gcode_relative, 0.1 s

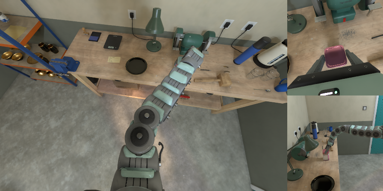R 873 -220 1005, 47 -2 -88, 1 -100 3, 81. Camera 275 9 1683, 36 6 -93, 16 -99 0

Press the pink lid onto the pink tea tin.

G91 G1 X-0.3 Y-0.1 Z-2.4 A1.0 B-0.5 C0.0 S68.0
